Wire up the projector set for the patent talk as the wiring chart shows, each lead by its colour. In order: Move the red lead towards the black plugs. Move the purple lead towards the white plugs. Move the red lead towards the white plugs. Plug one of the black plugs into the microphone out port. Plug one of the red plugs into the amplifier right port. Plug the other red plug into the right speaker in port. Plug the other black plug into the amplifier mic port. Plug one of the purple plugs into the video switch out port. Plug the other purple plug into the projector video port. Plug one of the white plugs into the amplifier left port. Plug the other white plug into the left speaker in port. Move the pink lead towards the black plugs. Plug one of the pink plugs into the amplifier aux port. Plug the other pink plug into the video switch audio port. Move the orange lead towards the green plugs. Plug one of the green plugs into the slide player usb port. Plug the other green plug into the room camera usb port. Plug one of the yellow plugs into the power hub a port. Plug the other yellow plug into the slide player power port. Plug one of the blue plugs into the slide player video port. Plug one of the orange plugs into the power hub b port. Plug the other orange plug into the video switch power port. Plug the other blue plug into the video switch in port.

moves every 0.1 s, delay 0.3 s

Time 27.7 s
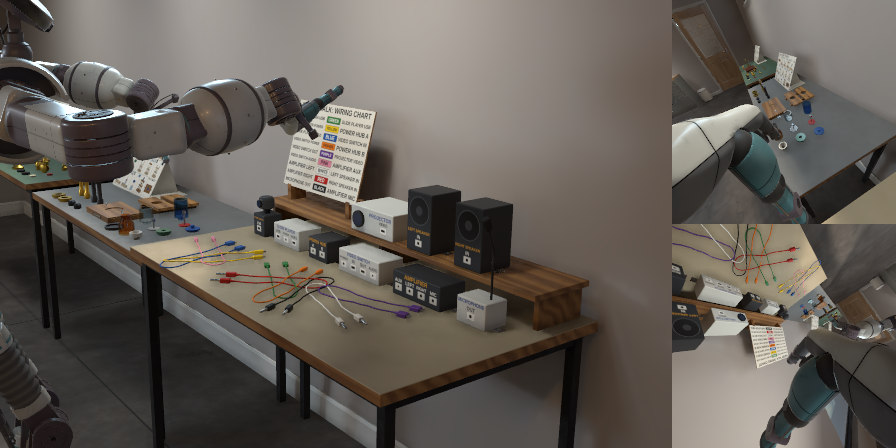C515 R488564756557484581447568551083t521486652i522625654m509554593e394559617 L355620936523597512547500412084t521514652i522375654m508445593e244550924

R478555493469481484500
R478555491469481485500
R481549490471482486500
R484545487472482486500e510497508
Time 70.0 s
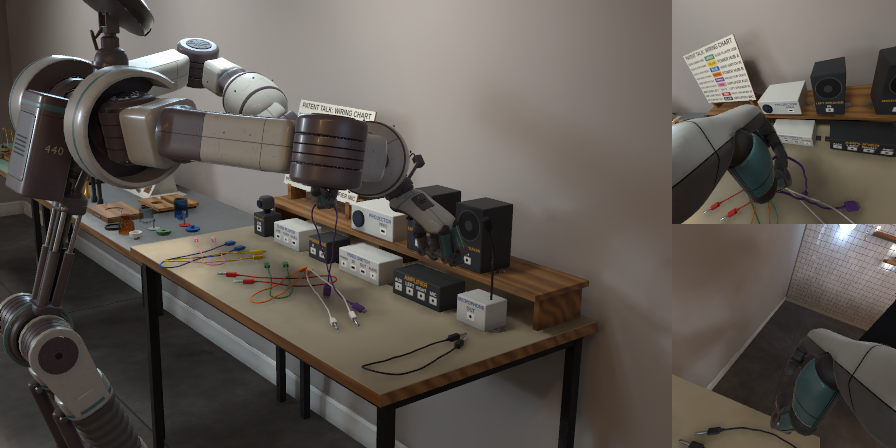C515 R555630668521597515559500419020t524530633i525587635m509554593e497555575 L496623776520598493466500406000t524450632i528437634m508444578e404536836

L499456496500502501500
L500455497500502501500e490473498
L500455497500502500500e490474497
L500455496500502500500e490475497
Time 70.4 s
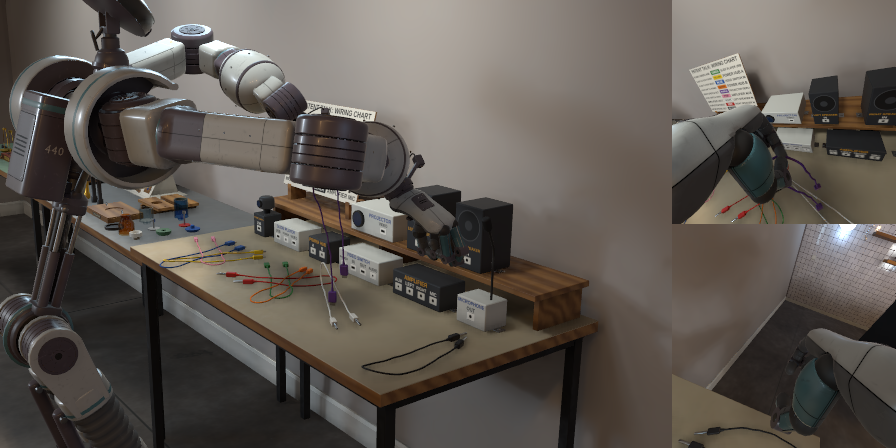C515 R555630668521597515559500419020t524530633i525587635m509554593e496555575 L496605773520598493464500407000t524450632i528437634m508444578e402527835

L499456496499502500500e490478497
L500459497499502500500
L500464498500502500500
L500472498
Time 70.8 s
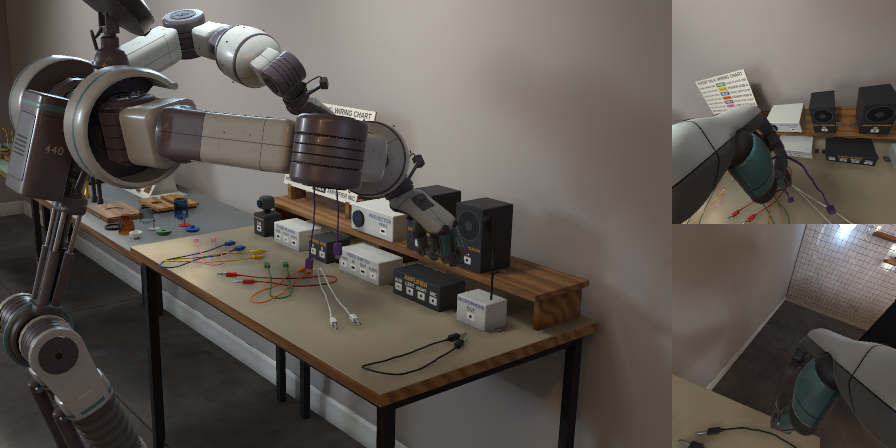C515 R555630668521597515559500419020t524530633i525587635m509554593e497555575 L496587771519598492461500408000t524450632i528437634m508444578e398517834

L500482498500501500500
L501490499
hold
hold
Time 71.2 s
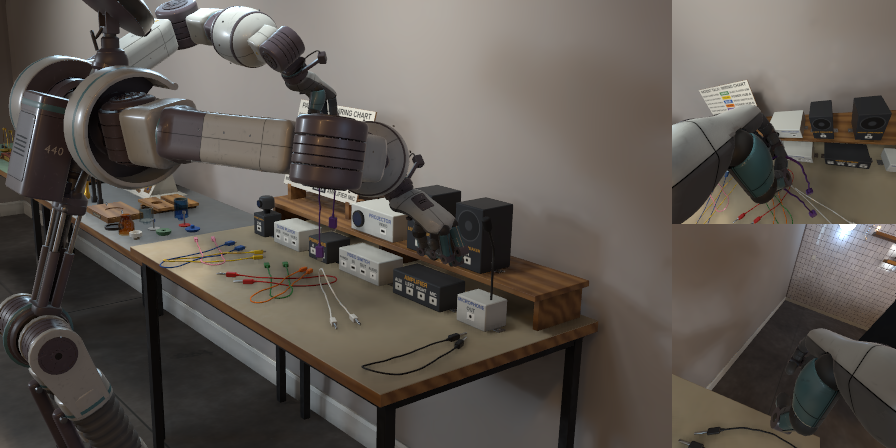C515 R555630668521597515559500419020t524530633i525587635m509554593e496555575 L496575771520598492459500409000t524450632i528437634m508444578e395512833

hold
hold
hold
hold
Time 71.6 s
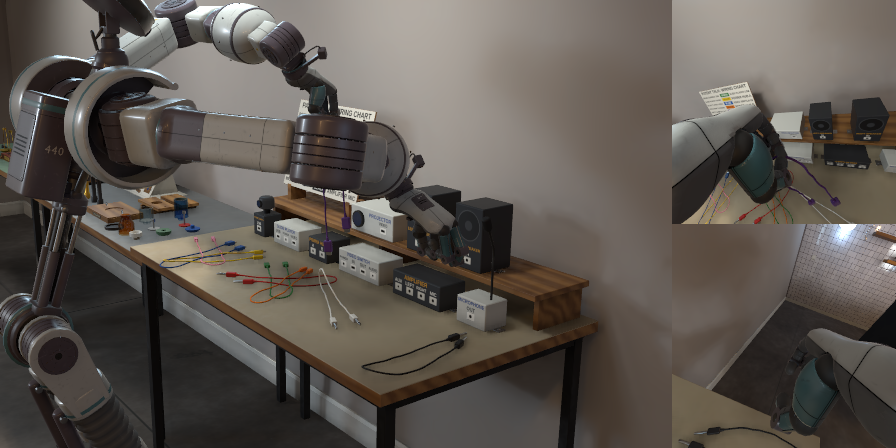C515 R555630668521597515559500419020t524530633i525587635m509554593e496555575 L496574771519598491459500409000t524450632i528437634m508444578e395511833

hold
hold
hold
hold
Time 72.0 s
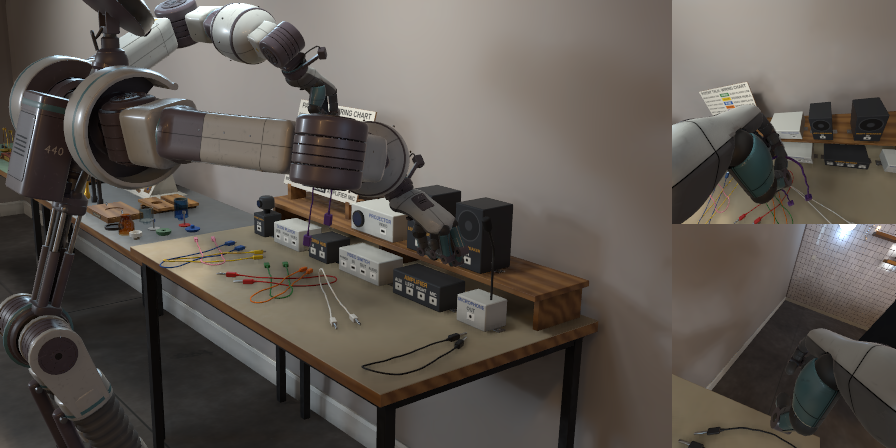C515 R555630668521597515559500419020t524530633i525587635m509554593e496555575 L496574771519598491459500409000t524450632i528437634m508444578e395511833

hold
hold
hold
hold
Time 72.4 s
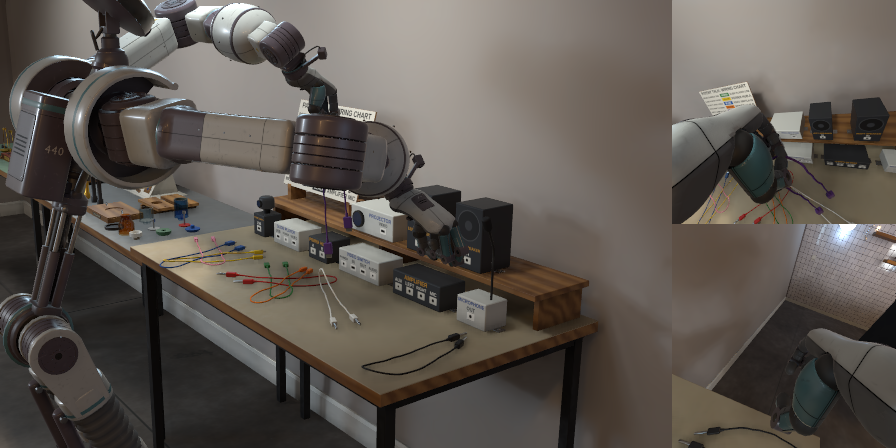C515 R555630668521597515559500419020t524530633i525587635m509554593e496555575 L496574771519598491459500409000t524450632i528437634m508444578e395511833

hold
hold
hold
hold
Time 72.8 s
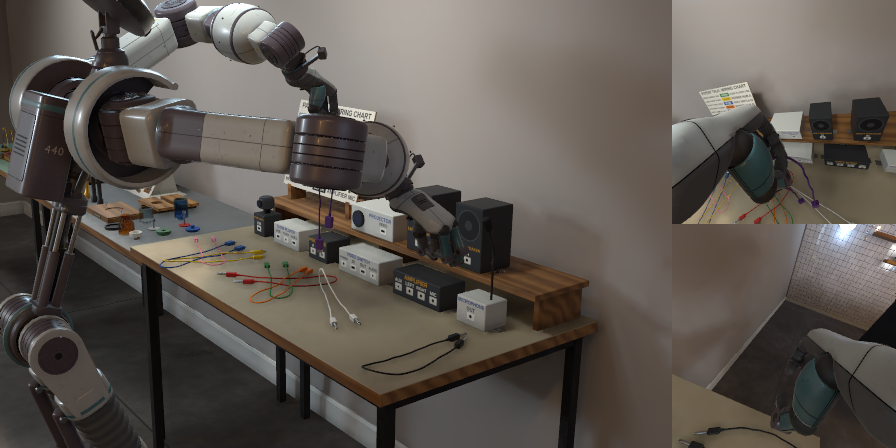C515 R555630668521597515559500419020t524530633i525587635m509554593e496555575 L496574771519598491459500409000t524450632i528437634m508444578e395511833

hold
hold
hold
hold
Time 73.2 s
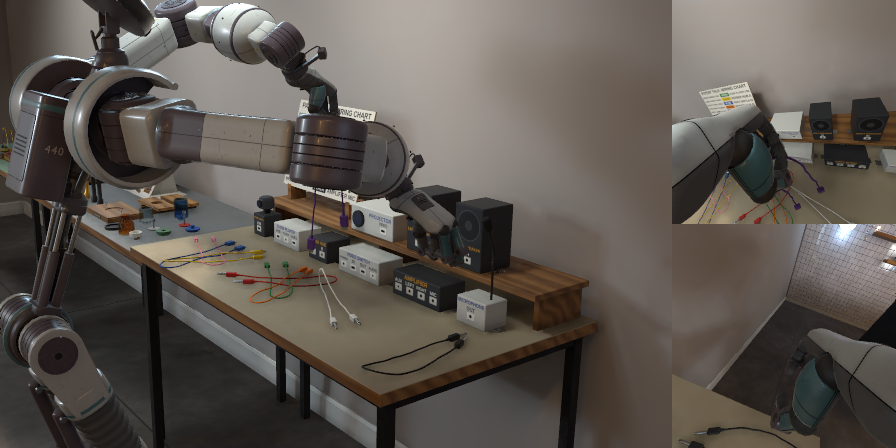C515 R555630668521597515559500419020t524530633i525587635m509554593e496555575 L496574771519598491459500409000t524450632i528437634m508444578e395511833

hold
hold
hold
hold
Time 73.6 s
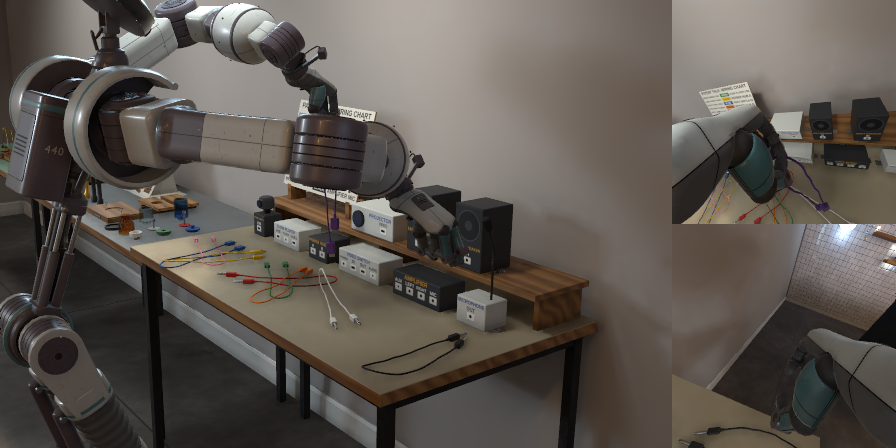C515 R555630668521597515559500419020t524530633i525587635m509554593e496555575 L496574771519598491459500409000t524450632i528437634m508444578e395511833

hold
hold
hold
hold
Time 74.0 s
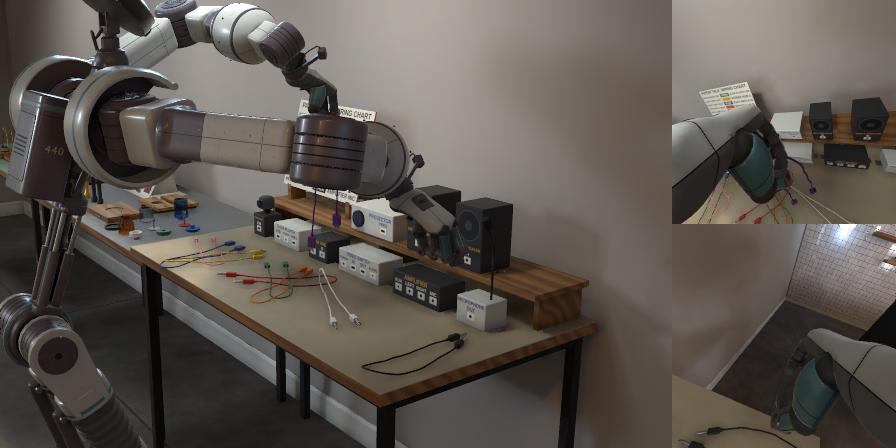C515 R555630668521597515559500419020t524530633i525587635m509554593e496555575 L496574771519598491459500409000t524450632i528437634m508444578e395511833

hold
hold
hold
hold
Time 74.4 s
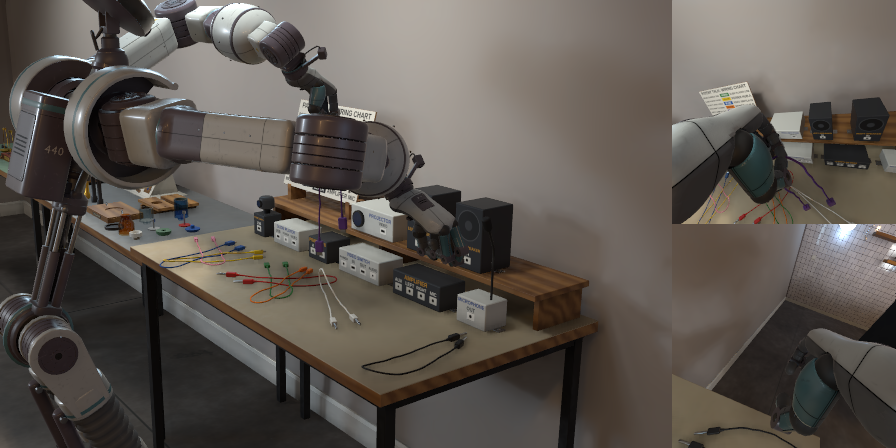C515 R555630668521597515559500419020t524530633i525587635m509554593e496555575 L496574771519598491459500409000t524450632i528437634m508444578e395511833

hold
hold
hold
hold
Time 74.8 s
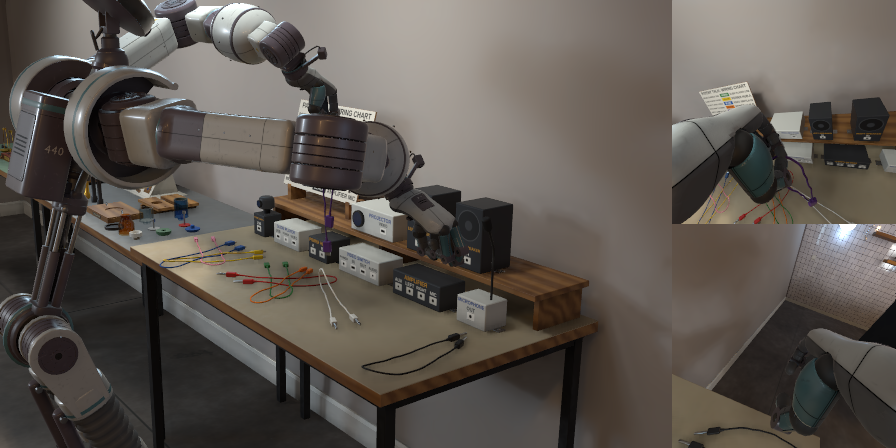C515 R555630668521597515559500419020t524530633i525587635m509554593e496555575 L496574771519598491459500409000t524450632i528437634m508444578e395511833

hold
hold
hold
hold
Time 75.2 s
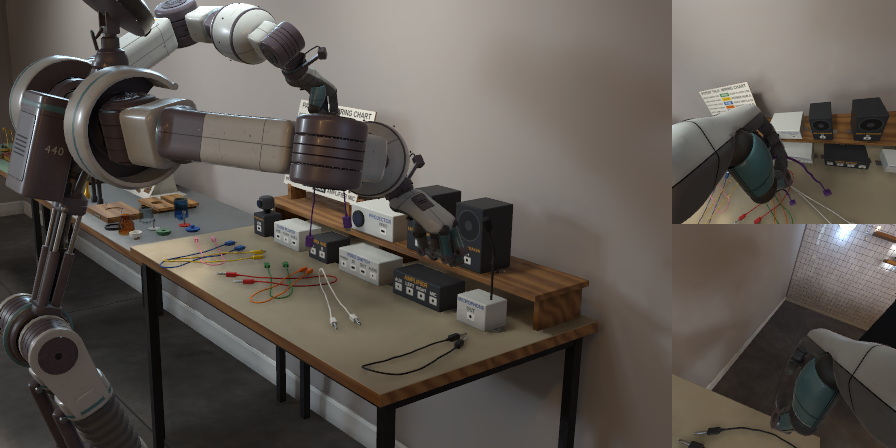C515 R555630668521597515559500419020t524530633i525587635m509554593e496555575 L496574771519598491459500409000t524450632i528437634m508444578e395511833

hold
hold
hold
hold
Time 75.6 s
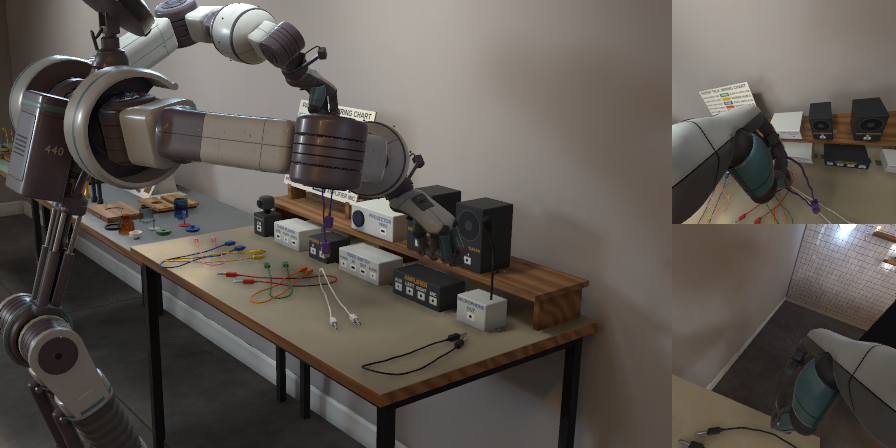C515 R555630668521597515559500419020t524530633i525587635m509554593e496555575 L496574771519598491459500409000t524450632i528437634m508444578e395511833

hold
hold
hold
hold
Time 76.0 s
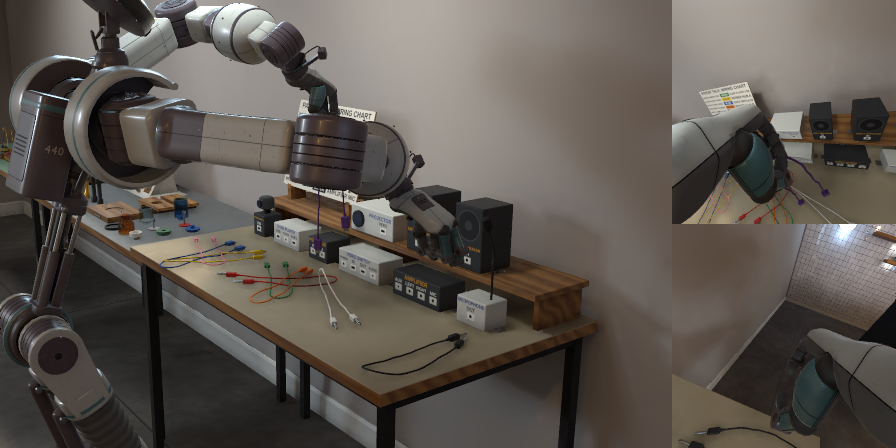C515 R555630668521597515559500419020t524530633i525587635m509554593e496555575 L496574771519598491459500409000t524450632i528437634m508444578e395511833

hold
hold
hold
hold
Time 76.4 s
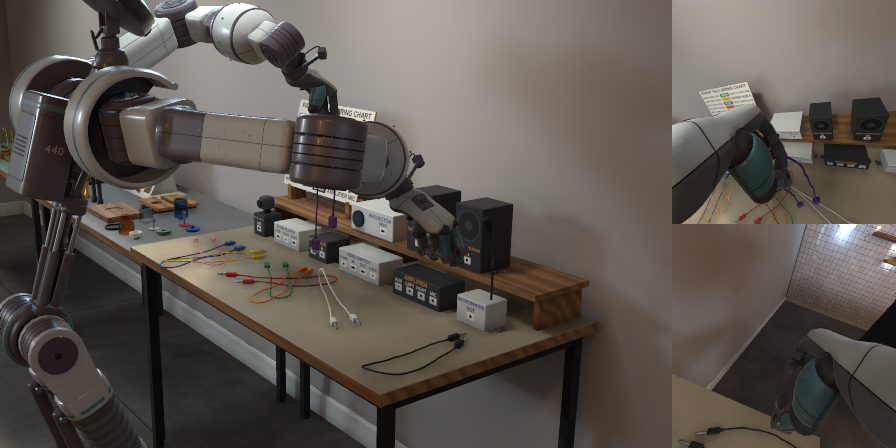C515 R555630668521597515559500419020t524530633i525587635m509554593e496555575 L496574771519598491459500409000t524450632i528437634m508444578e395511833

hold
hold
hold
hold
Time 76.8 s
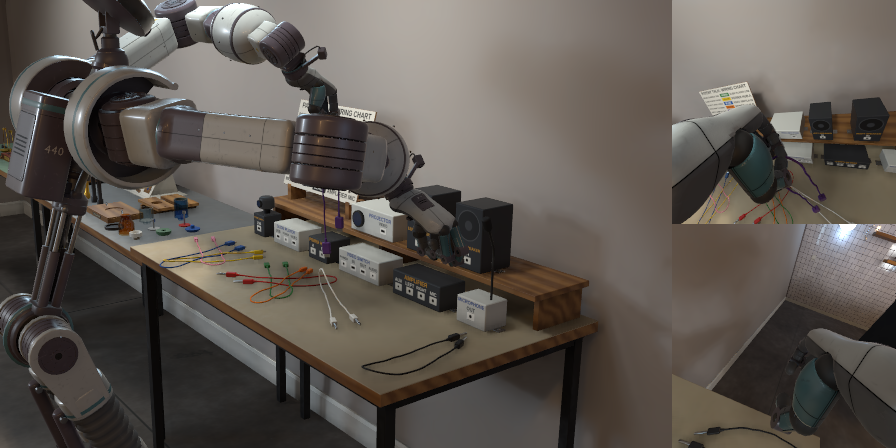C515 R555630668521597515559500419020t524530633i525587635m509554593e496555575 L496574771519598491459500409000t524450632i528437634m508444578e395511833

hold
hold
hold
hold
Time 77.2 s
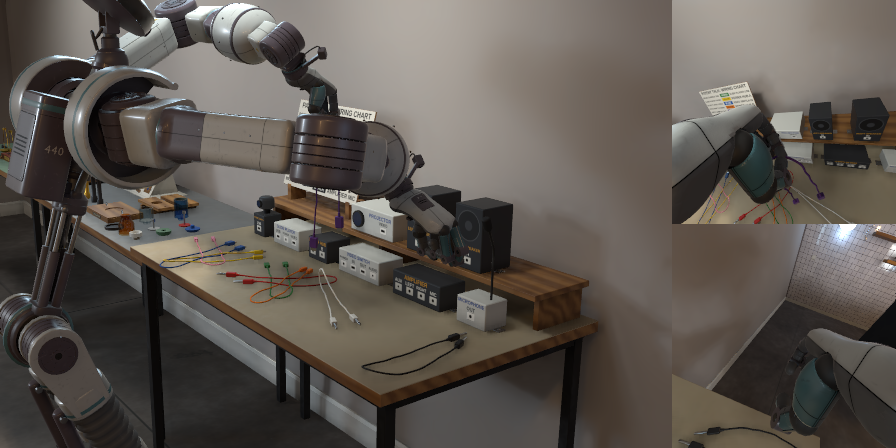C515 R555630668521597515559500419020t524530633i525587635m509554593e496555575 L496574771519598491459500409000t524450632i528437634m508444578e395511833

hold
hold
hold
hold
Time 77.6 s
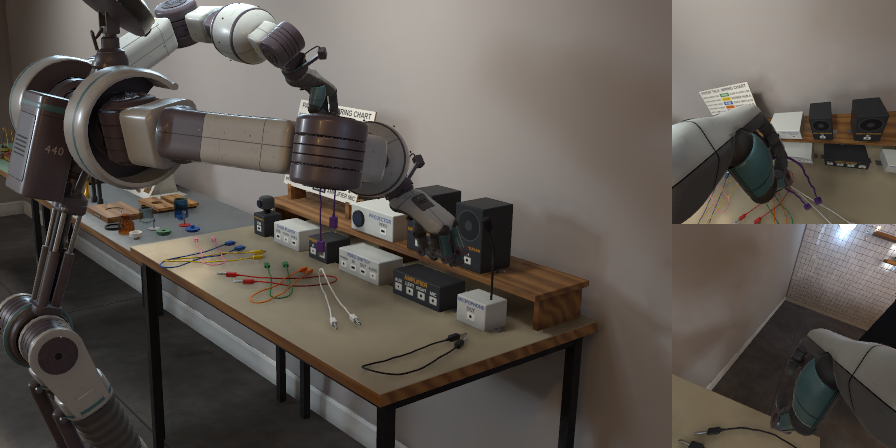C515 R555630668521597515559500419020t524530633i525587635m509554593e496555575 L496574771519598491459500409000t524450632i528437634m508444578e395511833

hold
hold
hold
hold
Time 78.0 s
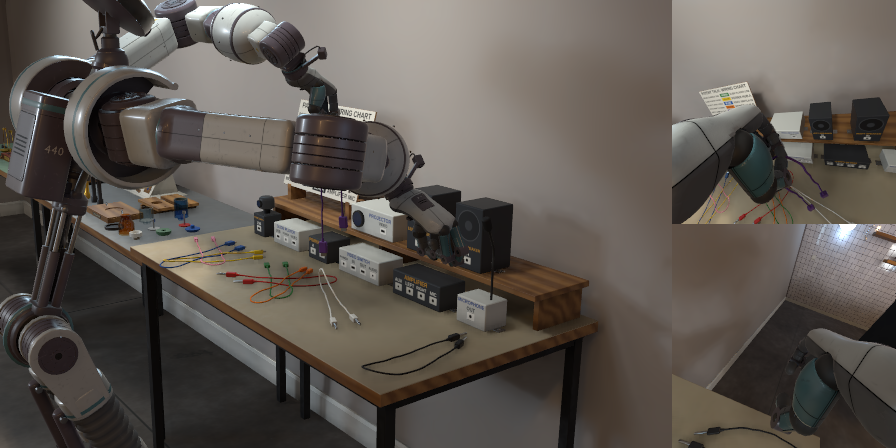C515 R555630668521597515559500419020t524530633i525587635m509554593e496555575 L496574771519598491459500409000t524450632i528437634m508444578e395511833

hold
hold
hold
hold
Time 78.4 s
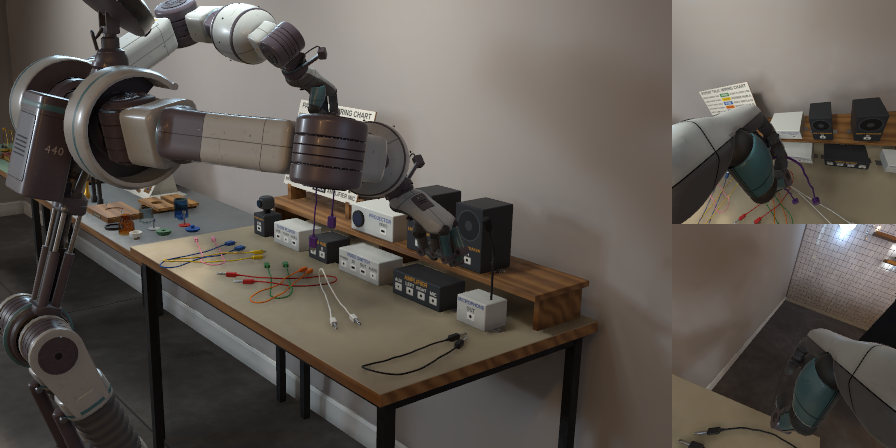C515 R555630668521597515559500419020t524530633i525587635m509554593e496555575 L496574771519598491459500409000t524450632i528437634m508444578e395511833

hold
hold
hold
hold
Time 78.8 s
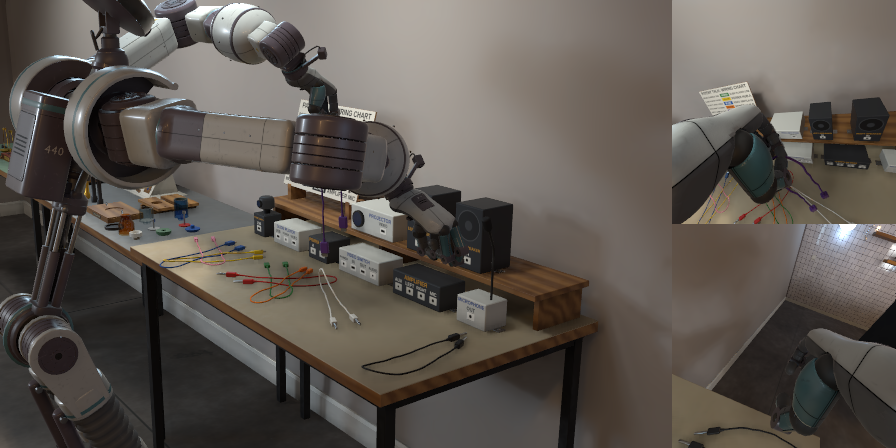C515 R555630668521597515559500419020t524530633i525587635m509554593e496555575 L496574771519598491459500409000t524450632i528437634m508444578e395511833

hold
hold
hold
hold
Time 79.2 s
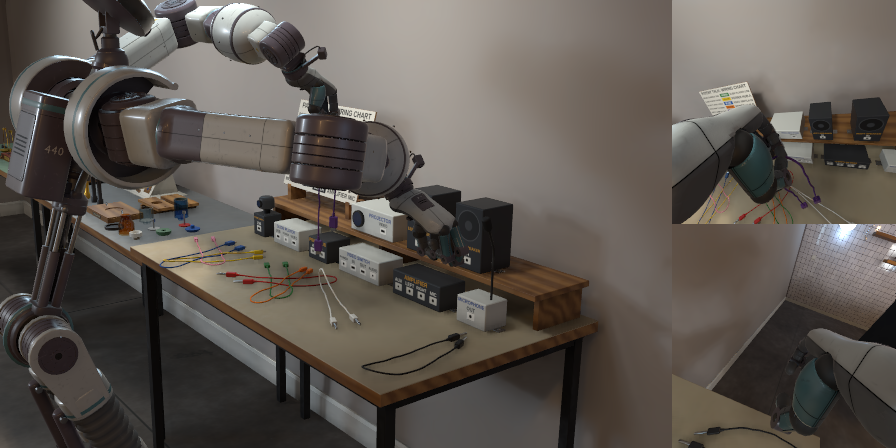C515 R555630668521597515559500419020t524530633i525587635m509554593e496555575 L496574771519598491459500409000t524450632i528437634m508444578e395511833

hold
hold
hold
hold
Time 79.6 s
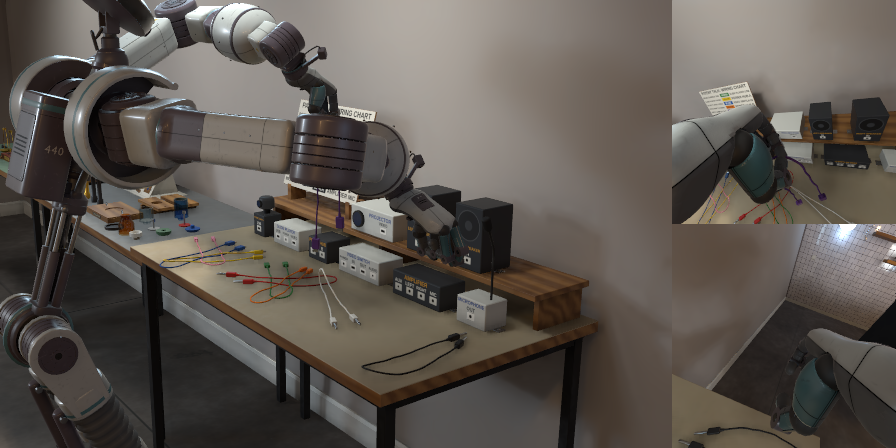C515 R555630668521597515559500419020t524530633i525587635m509554593e496555575 L496574771519598491459500409000t524450632i528437634m508444578e395511833

hold
hold
hold
hold
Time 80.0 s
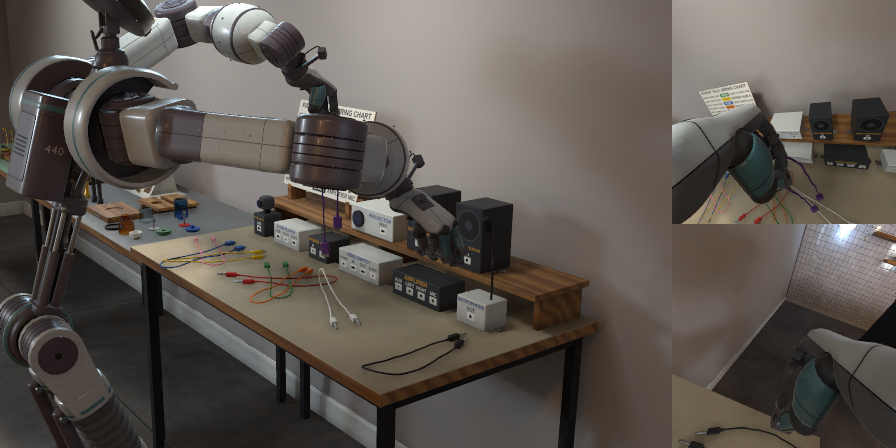C515 R555630668521597515559500419020t524530633i525587635m509554593e496555575 L496574771519598491459500409000t524450632i528437634m508444578e395511833

hold
hold
hold
hold
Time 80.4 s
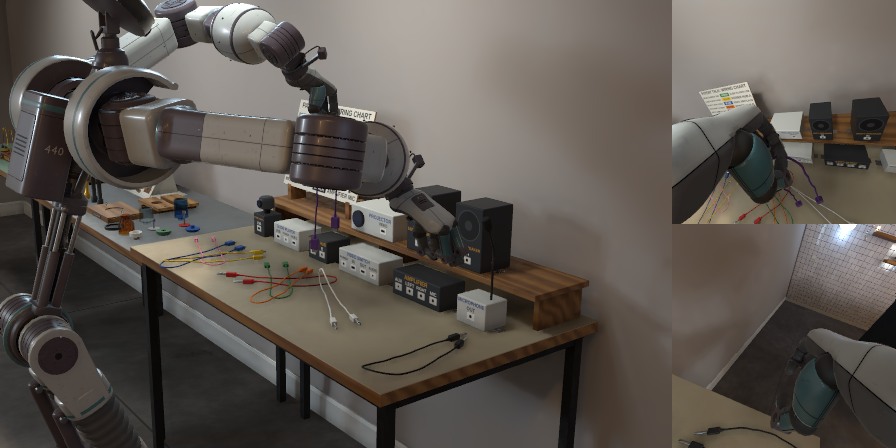C515 R555630668521597515559500419020t524530633i525587635m509554593e496555575 L496574771519598491459500409000t524450632i528437634m508444578e395511833

hold
hold
hold
hold
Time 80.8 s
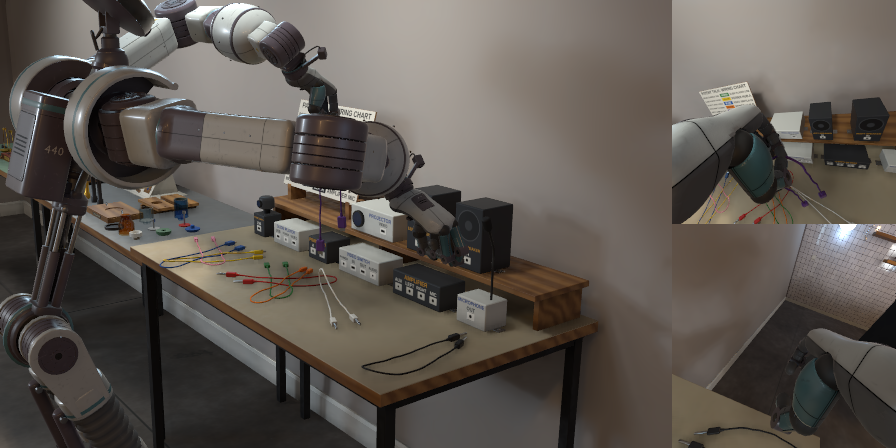C515 R555630668521597515559500419020t524530633i525587635m509554593e496555575 L496574771519598491459500409000t524450632i528437634m508444578e395511833

hold
hold
hold
hold
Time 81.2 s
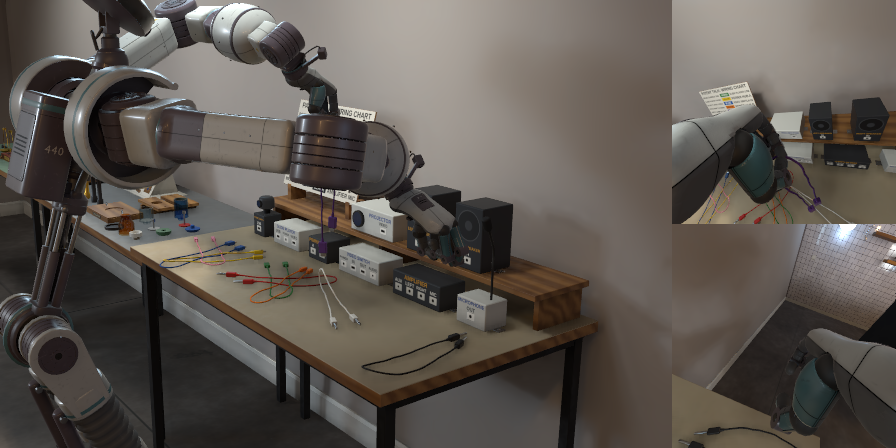C515 R555630668521597515559500419020t524530633i525587635m509554593e496555575 L496574771519598491459500409000t524450632i528437634m508444578e395511833

hold
hold
hold
hold
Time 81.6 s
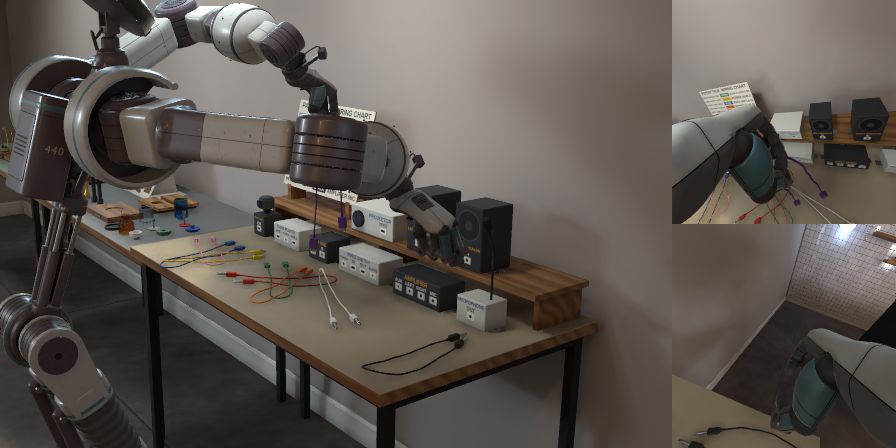C515 R555630668521597515559500419020t524530633i525587635m509554593e496555575 L496574771519598491459500409000t524450632i528437634m508444578e395511833

hold
hold
hold
hold
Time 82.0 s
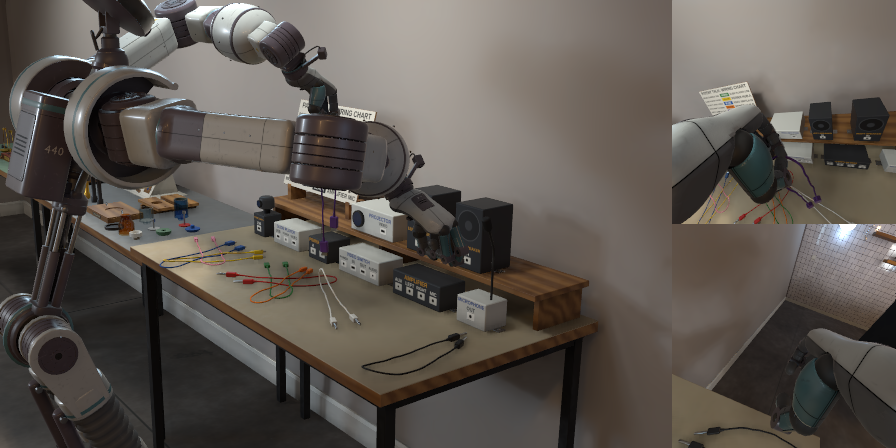C515 R555630668521597515559500419020t524530633i525587635m509554593e496555575 L496574771519598491459500409000t524450632i528437634m508444578e395511833

hold
hold
hold
hold
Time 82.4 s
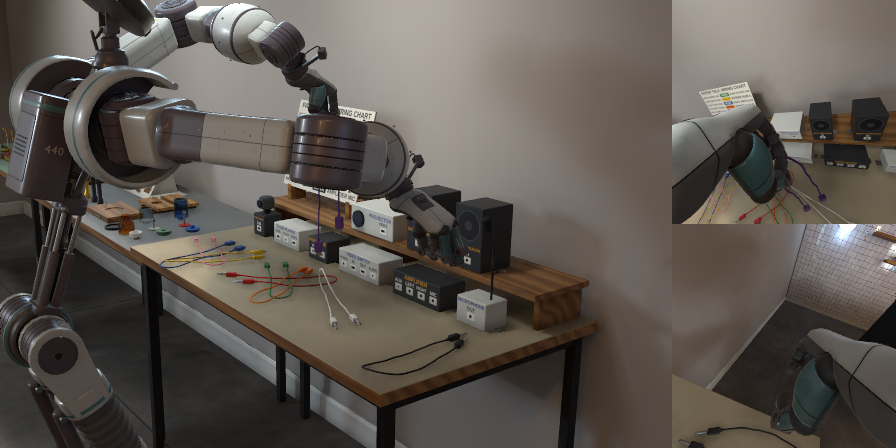C515 R555630668521597515559500419020t524530633i525587635m509554593e496555575 L496574771519598491459500409000t524450632i528437634m508444578e395511833

hold
hold
hold
hold
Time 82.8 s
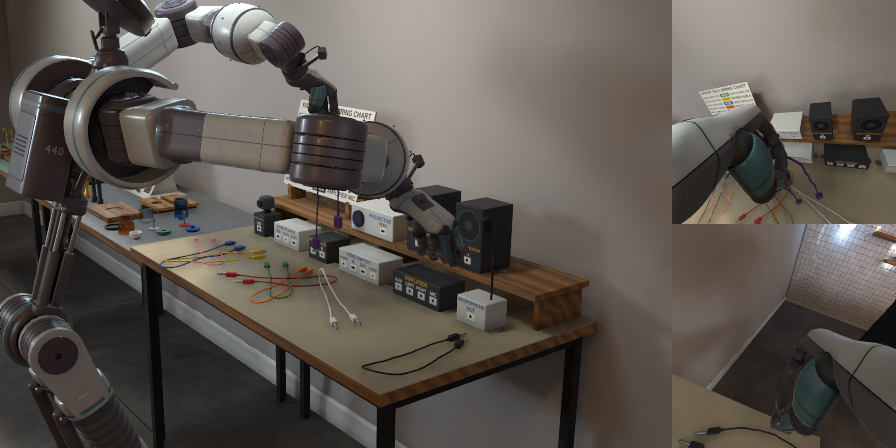C515 R555630668521597515559500419020t524530633i525587635m509554593e496555575 L496574771519598491459500409000t524450632i528437634m508444578e395511833

hold
hold
hold
hold
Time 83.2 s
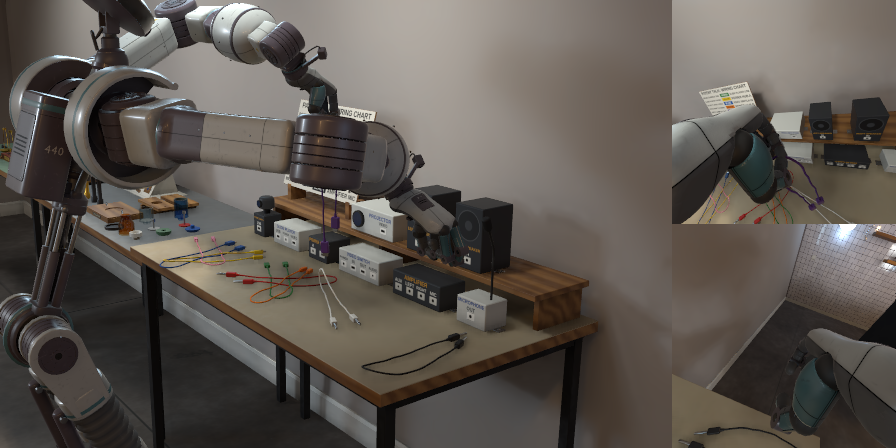C515 R555630668521597515559500419020t524530633i525587635m509554593e496555575 L496574771519598491459500409000t524450632i528437634m508444578e395511833

hold
hold
hold
hold
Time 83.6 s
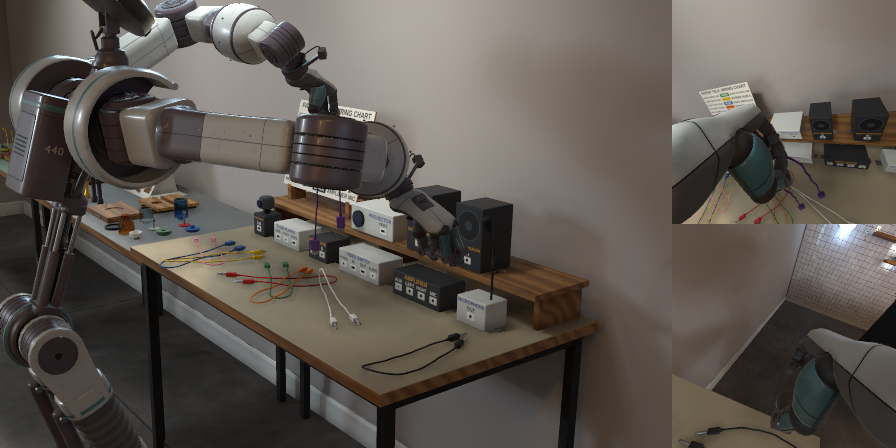C515 R555630668521597515559500419020t524530633i525587635m509554593e496555575 L496574771519598491459500409000t524450632i528437634m508444578e395511833

hold
hold
hold
hold
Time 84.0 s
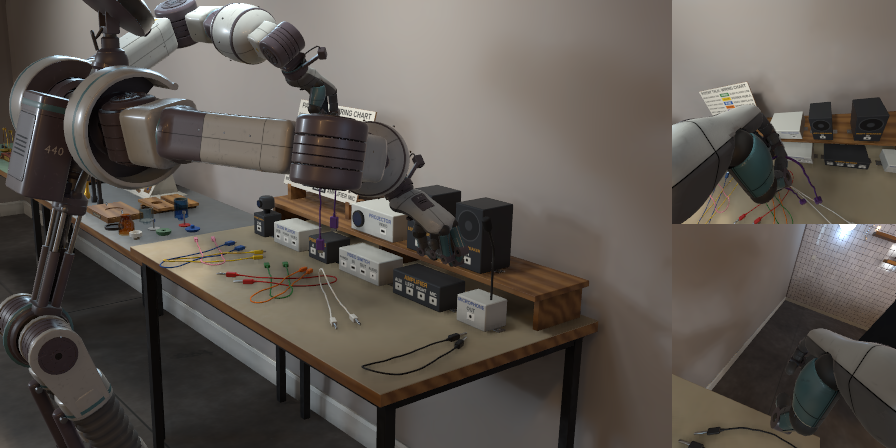C515 R555630668521597515559500419020t524530633i525587635m509554593e496555575 L496574771519598491459500409000t524450632i528437634m508444578e395511833

hold
hold
hold
hold
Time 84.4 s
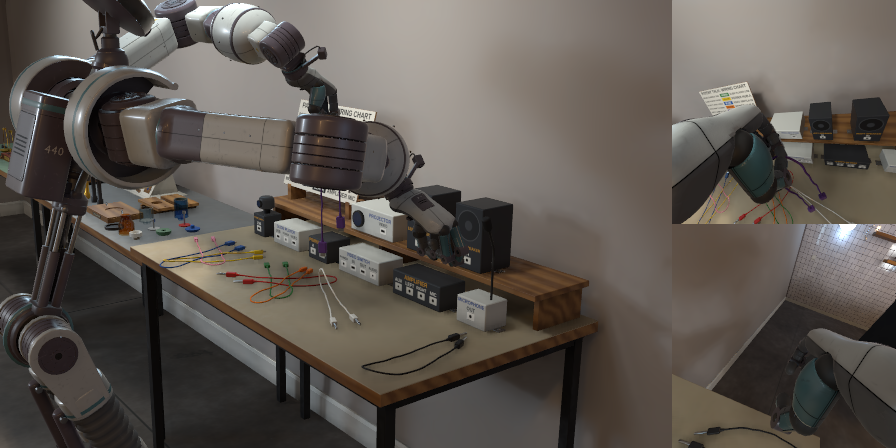C515 R555630668521597515559500419020t524530633i525587635m509554593e496555575 L496574771519598491459500409000t524450632i528437634m508444578e395511833

hold
hold
hold
hold
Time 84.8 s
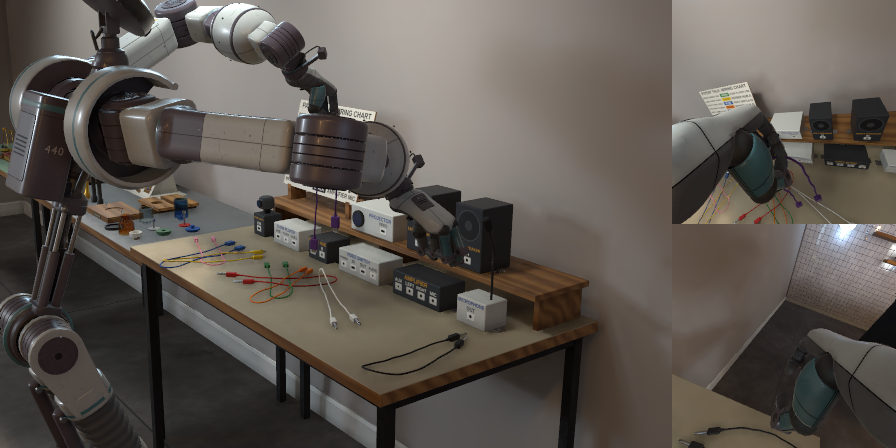C515 R555630668521597515559500419020t524530633i525587635m509554593e496555575 L496574771519598491459500409000t524450632i528437634m508444578e395511833

hold
hold
hold
hold
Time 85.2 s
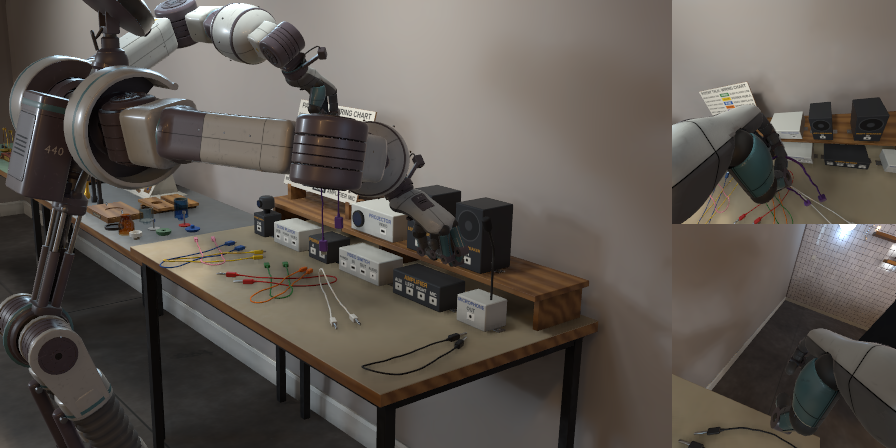C515 R555630668521597515559500419020t524530633i525587635m509554593e496555575 L496574771519598491459500409000t524450632i528437634m508444578e395511833

hold
hold
hold
hold
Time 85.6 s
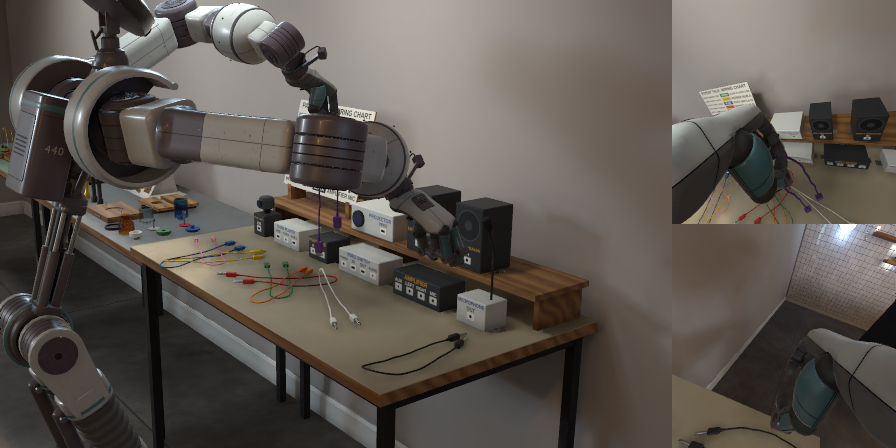C515 R555630668521597515559500419020t524530633i525587635m509554593e496555575 L496574771519598491459500409000t524450632i528437634m508444578e395511833

hold
hold
hold
hold
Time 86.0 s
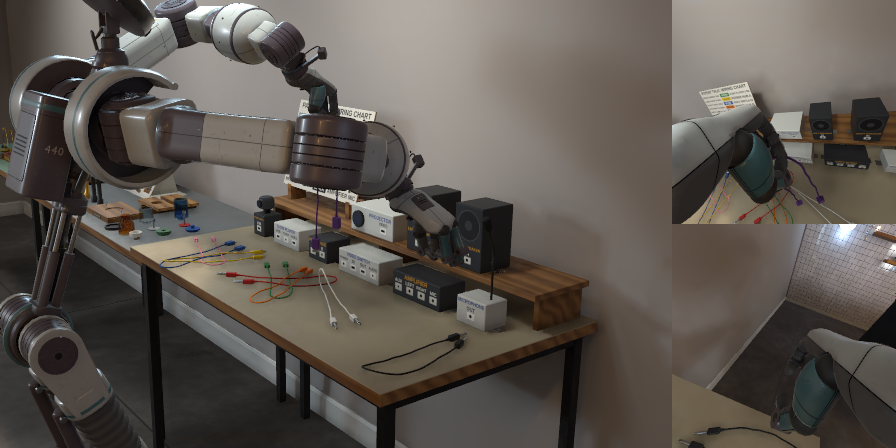C515 R555630668521597515559500419020t524530633i525587635m509554593e496555575 L496574771519598491459500409000t524450632i528437634m508444578e395511833

hold
hold
hold
hold
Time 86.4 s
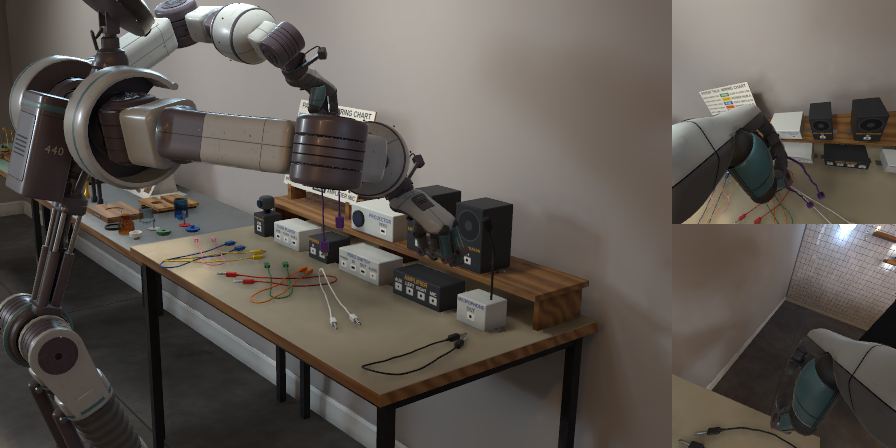C515 R555630668521597515559500419020t524530633i525587635m509554593e496555575 L496574771519598491459500409000t524450632i528437634m508444578e395511833

hold
hold
hold
hold
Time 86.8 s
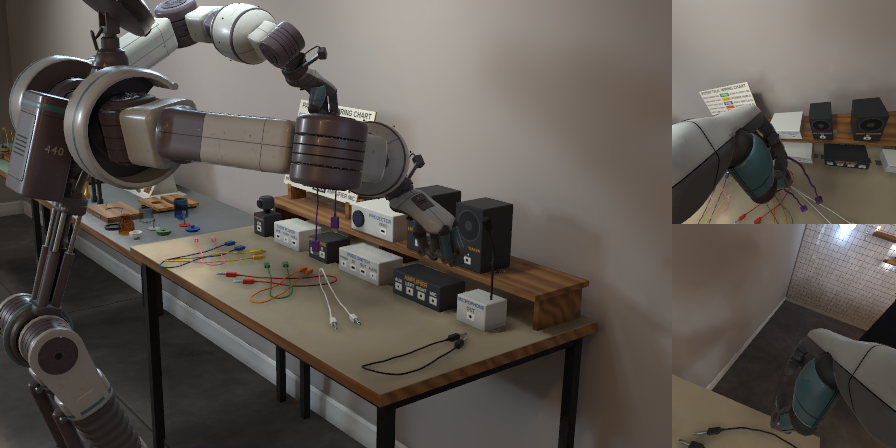C515 R555630668521597515559500419020t524530633i525587635m509554593e496555575 L496574771519598491459500409000t524450632i528437634m508444578e395511833

hold
hold
hold
hold
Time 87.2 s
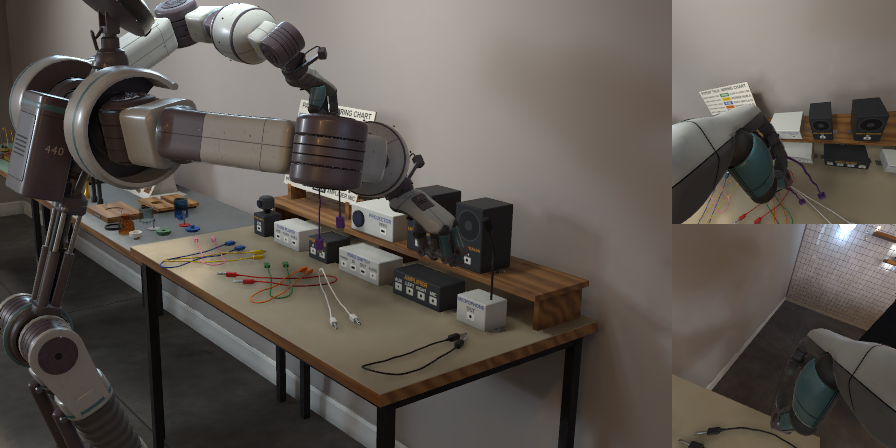C515 R555630668521597515559500419020t524530633i525587635m509554593e496555575 L496574771519598491459500409000t524450632i528437634m508444578e395511833

hold
hold
hold
hold
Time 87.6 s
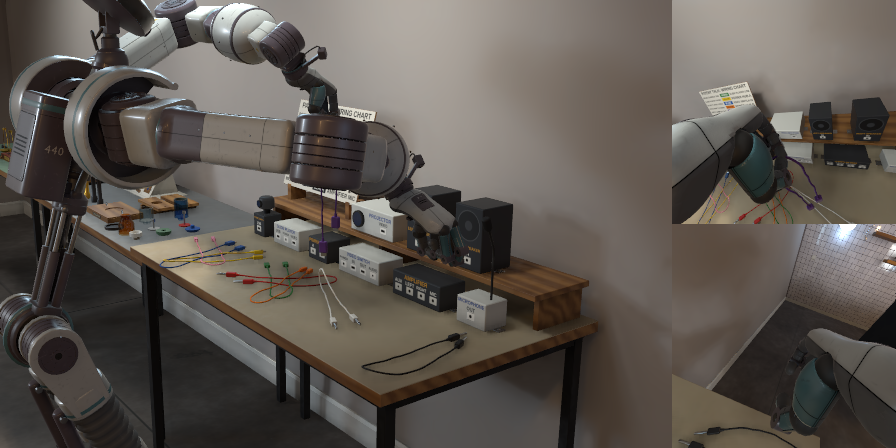C515 R555630668521597515559500419020t524530633i525587635m509554593e496555575 L496574771519598491459500409000t524450632i528437634m508444578e395511833

hold
hold
hold
hold
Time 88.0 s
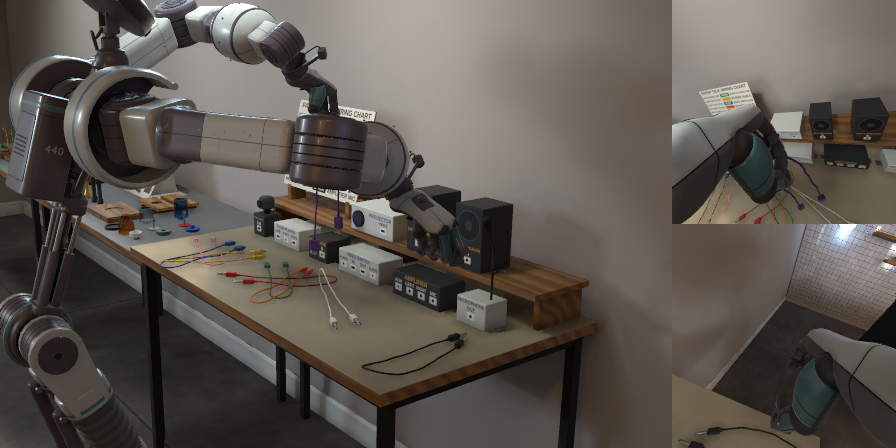C515 R555630668521597515559500419020t524530633i525587635m509554593e496555575 L496574771519598491459500409000t524450632i528437634m508444578e395511833

hold
hold
hold
hold
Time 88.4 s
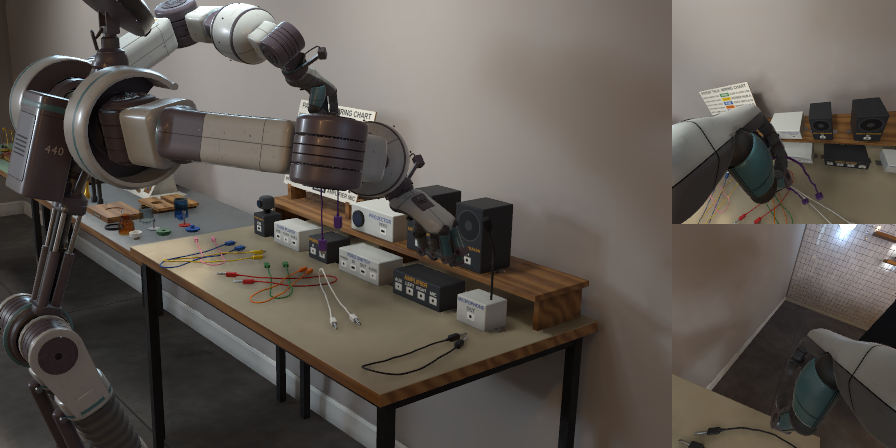C515 R555630668521597515559500419020t524530633i525587635m509554593e496555575 L496574771519598491459500409000t524450632i528437634m508444578e395511833

hold
hold
hold
hold
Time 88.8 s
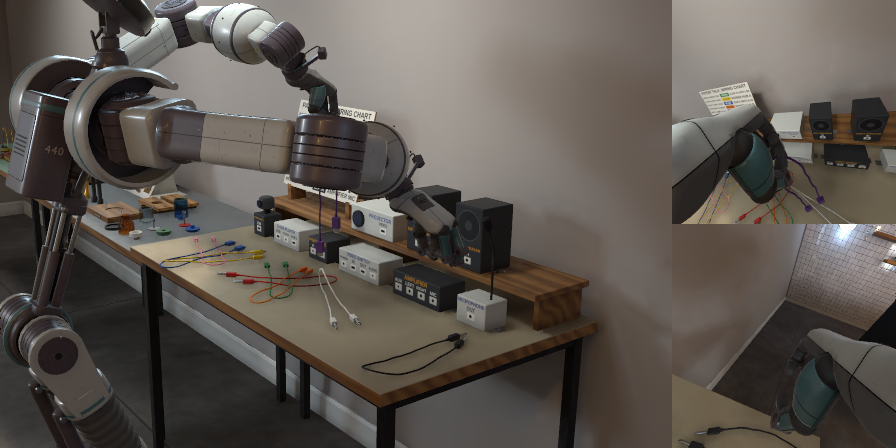C515 R555630668521597515559500419020t524530633i525587635m509554593e496555575 L496574771519598491459500409000t524450632i528437634m508444578e395511833

hold
hold
L505501501
L512502503
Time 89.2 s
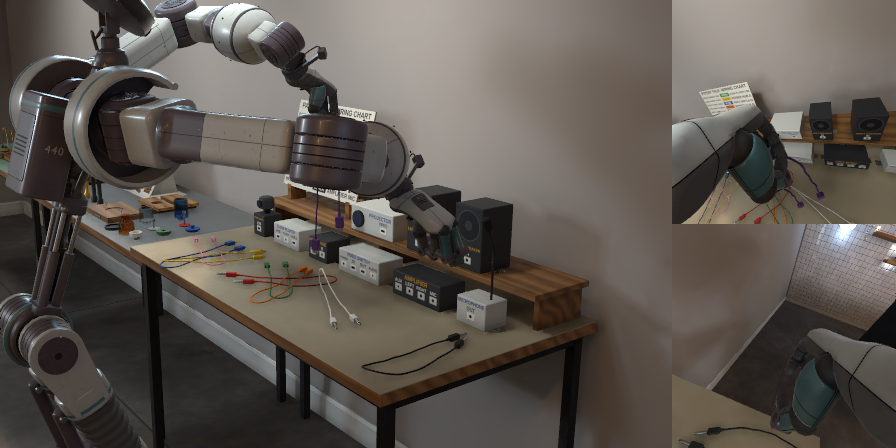C515 R555630668521597515559500419020t524530633i525587635m509554593e496555575 L496574771519598491459500409000t524450632i528437634m508444578e395511833

L524505506500501501500
L536508509
L549511512500501500500e525510489
L555516512500501499500e528512487
